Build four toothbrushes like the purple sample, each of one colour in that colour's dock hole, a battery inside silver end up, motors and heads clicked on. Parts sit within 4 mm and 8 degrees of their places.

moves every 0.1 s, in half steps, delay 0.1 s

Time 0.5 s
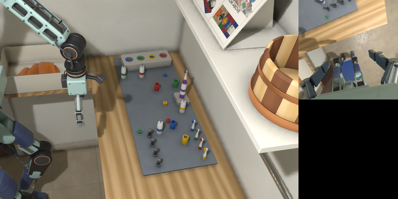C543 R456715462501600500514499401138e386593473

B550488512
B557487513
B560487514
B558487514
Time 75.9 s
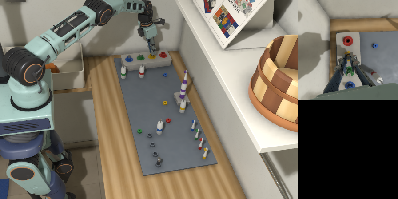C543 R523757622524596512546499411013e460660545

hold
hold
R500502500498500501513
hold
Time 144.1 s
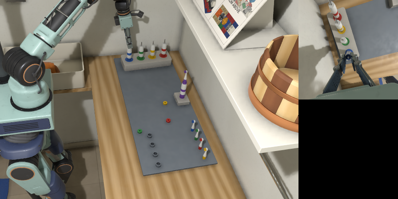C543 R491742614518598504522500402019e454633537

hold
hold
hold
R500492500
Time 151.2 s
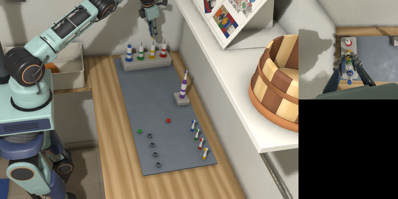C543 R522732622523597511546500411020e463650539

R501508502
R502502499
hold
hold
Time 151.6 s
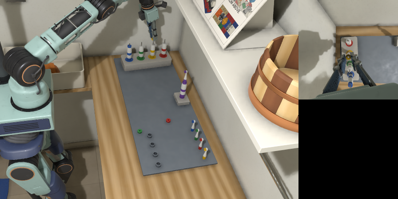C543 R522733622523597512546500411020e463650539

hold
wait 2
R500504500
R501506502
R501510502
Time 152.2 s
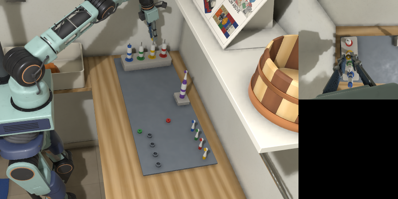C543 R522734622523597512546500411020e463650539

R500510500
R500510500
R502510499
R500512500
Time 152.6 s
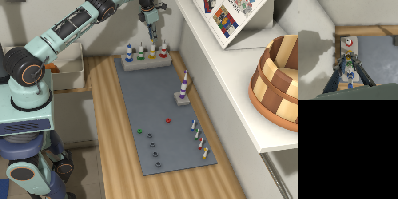C543 R522736622523597512546500411020e464651539

R500510500
R500510500
R500510500
R500510500
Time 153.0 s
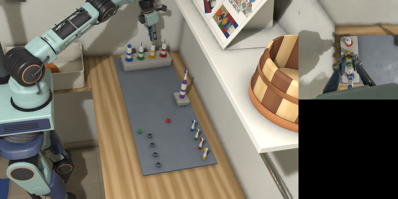C543 R523739622523597512546500411020e464652539

R500510500
R500510500
R500510500
hold
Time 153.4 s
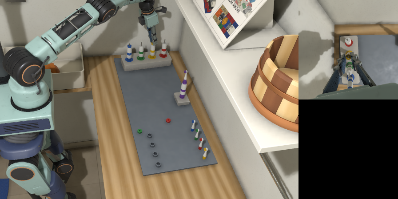C543 R523741622523597512546500411020e464653539

R499504498
hold
hold
hold
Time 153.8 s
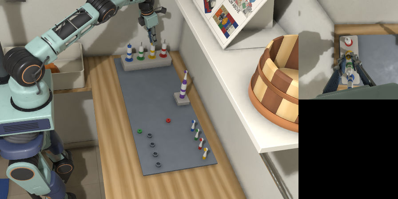C543 R522741622523597512546500411020e464653539

R500502500500500500512
hold
hold
hold
R500496500
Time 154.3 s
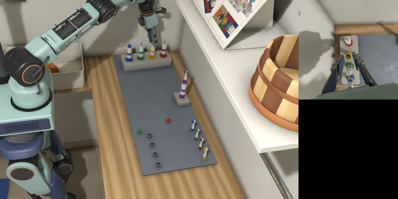C543 R522741622523596512546500411032e464653539

R500490500
R500478500
R500460500
R500446500
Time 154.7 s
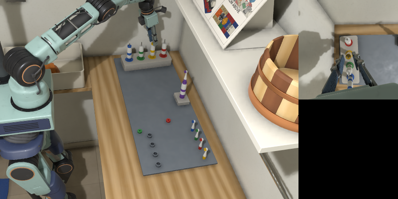C543 R522738622523597512546500411032e464650539

R499448488
R498456474498502501500e506460472
R496466450
R493478429500502503500
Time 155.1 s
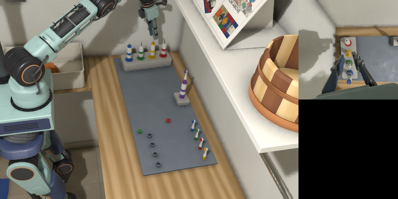C543 R522728619523597512546500411032e464644535

R490492409500504503500
R489504400498504504500
R489514397496506505500
R489520395496506505500
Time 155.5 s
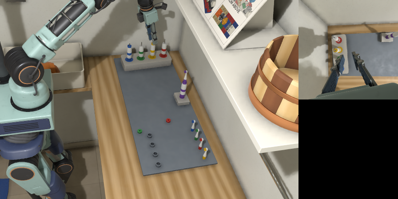C543 R520726601522597511544500410032e465628521

R489524397496506505500
R489526397498506507500
R490530399498506507500e503472445
R490532399498506504500e501476449
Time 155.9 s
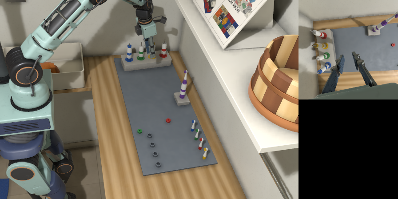C543 R517732575519598509539501408032e464616505

R490532402498508504500e499480453
R489532400496508505500
R490534399496506505500
R491534401496506505500
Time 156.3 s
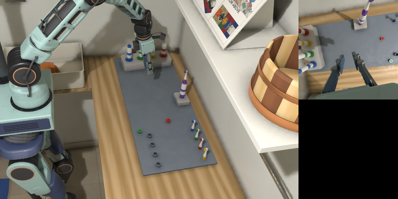C543 R515739553516598507534501406032e463612495

R490534402496508505500
R490536402498508504500
R490538399498506504500
R490536399496506505500
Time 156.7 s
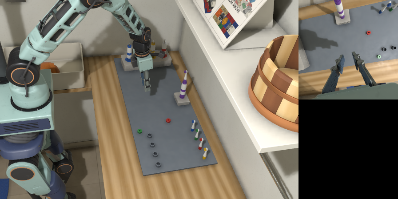C543 R512747531514599505529501404032e463610487

R491536403498506504500
R491538403498506504500
R490540402498506504500e517512457
R489542407498504504500e518514458
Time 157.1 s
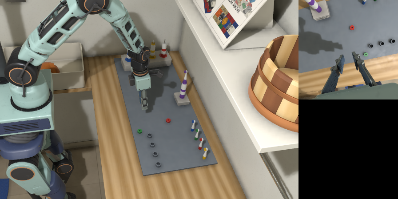C543 R510755510511599503525500403032e466612478

R491542423e518516471
R493540442498502501500e518520484
R497534464e518518497
R499526483e515516506
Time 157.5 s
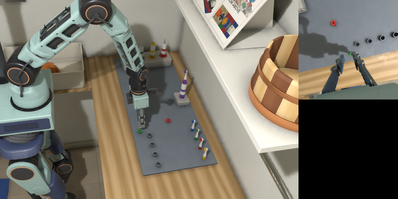C543 R508763495509600502523500403032e469615473

R501516494e509510508
Re504504505
hold
hold
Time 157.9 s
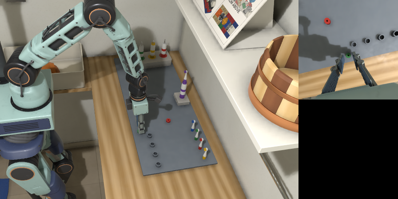C543 R508767493509600502523500403032e471617474

hold
R500506500
R500512500
R498520501
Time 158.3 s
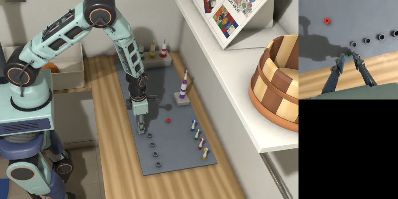C543 R508768493509600502523500403032e472617474

R500522500
R500516500
R500506500
hold
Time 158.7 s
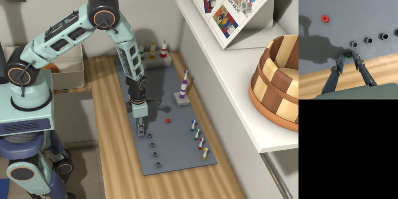C543 R508772493509600502523500403032e474620476

hold
R500500500500502500482
hold
hold
hold
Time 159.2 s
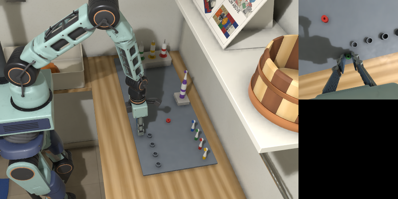C543 R508772493509600502522500402020e474620476

hold
hold
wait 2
R500490500
R501478504
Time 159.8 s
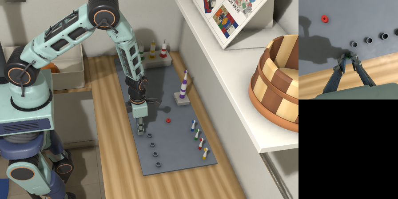C543 R508771493509600502522500402019e473620476

R499466518
R498458540
R499454564
R499454584
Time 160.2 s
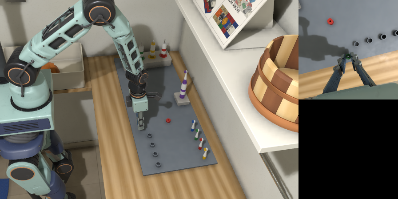C543 R508765497509600502522500402019e470616476

R498456595e482486532
R499458600
R499460600
R497460601
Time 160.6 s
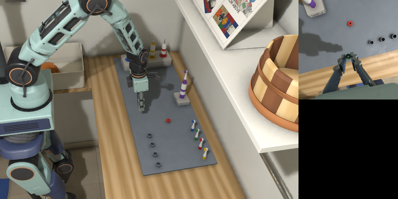C543 R508755517509600501522499402019e466612484

R498460602
R500460601
R498462602
R497462601
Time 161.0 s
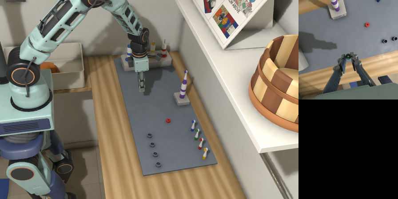C543 R508745542509600502522500402019e463612496

R497464601e501512540
R498464602e503518540
R500466601
R498466602
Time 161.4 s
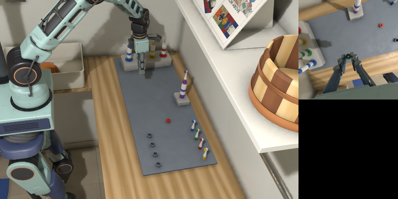C543 R507737565509600502522500402019e463616506

R498468602
R498470605
R498476605
R499480607
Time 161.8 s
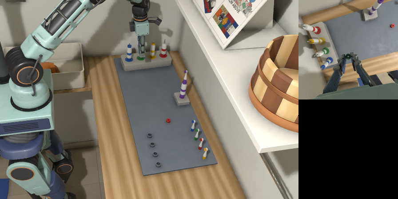C543 R507730584509600501522500402019e463621515

R498488605
R499496604
R500510588
R501522570
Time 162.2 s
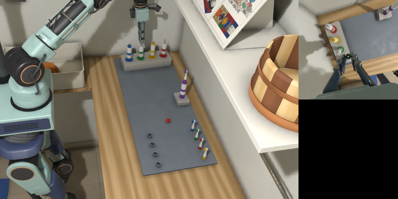C543 R507728610508600501522499402019e461640535

R502526542
R502526519
R502518506
hold
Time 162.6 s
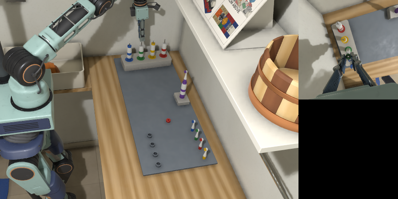C543 R507733618509600502522500402019e460647540

R500502500
hold
hold
hold
hold
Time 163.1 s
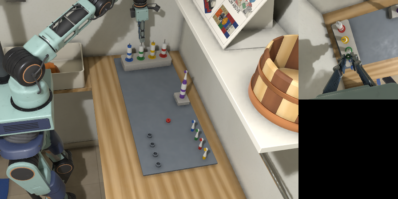C543 R507734618509600502522500402019e460647540

R500502500
R501504502
R503506500
R500510500
R500510500
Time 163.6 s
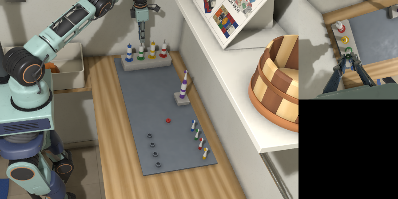C543 R507735618509600502522500402019e461648540

R500510500
R500510500
R500510500
R500510500
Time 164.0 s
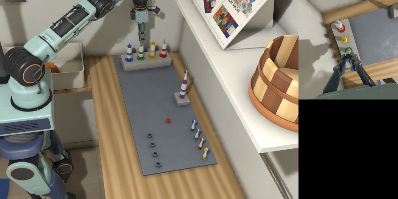C543 R507737618509600502522500402019e461649541

R500510500
R500510500
R500510500
R499510498
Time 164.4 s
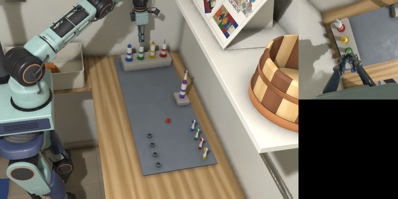C543 R507739618509600502522500402019e461650541

R499512498
R500510500
R500506500
hold
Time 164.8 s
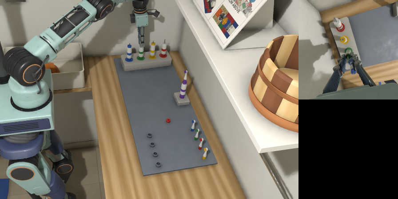C543 R507741618509600502522500402019e461650541

hold
hold
R500504500500500500512
hold
hold
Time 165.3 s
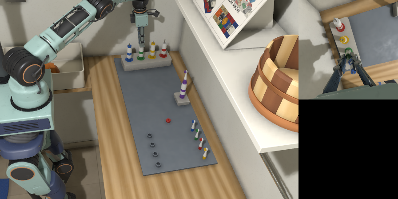C543 R507741618509600502522500402020e461650541

hold
R500492500
R500482500
R500466500e502488493
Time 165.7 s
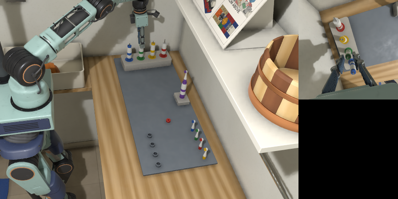C543 R507741618509600502522500402032e461650541

R500448500
R502442493
R507448479500500497500
R514464459
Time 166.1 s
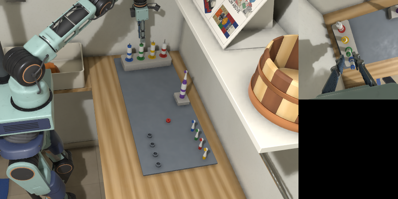C543 R507732617510600502522500402032e461646539

R521476433500500497500
R528492412502500496500
R533506402502500493500
R533516396501500492500
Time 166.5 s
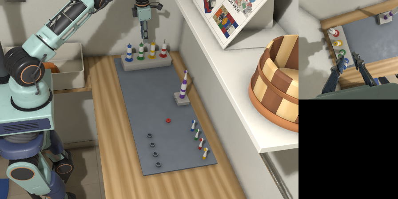C543 R512727601514599504522501402032e463628524

R533524399501500492500e508456435
R533530399501500492500e509464440
R531534400501500492500
R531534403501500492500
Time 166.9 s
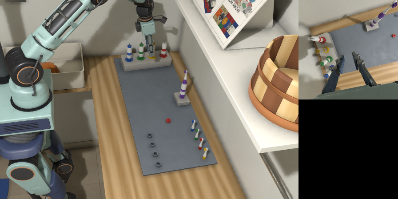C543 R519731581520598505522500402032e464621513

R533536402501500492500
R532538404503500490500
R533540402501500489500
R531538403500500490500
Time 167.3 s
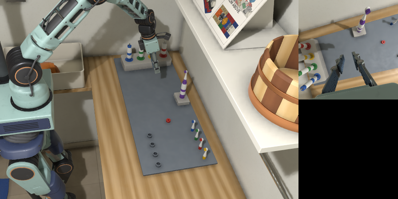C543 R526741557527596507522501403032e464615502

R531540403501500492500
R531542403501500492500
R531542403501502492500
R532544404501502492500
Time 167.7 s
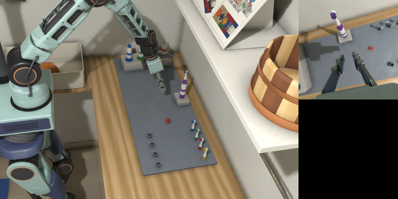C543 R533749536534594508523500403032e466615498

R531546406501500492500
R528546415499500493500
R523544432501500494500
R515542451
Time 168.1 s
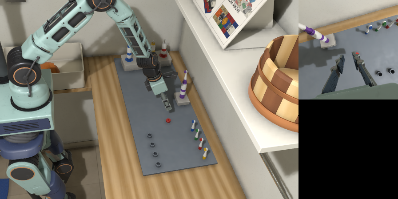C543 R538758518538592509522500403032e469618498

R509534473500500497500
R504522489
R500512500
R500506500
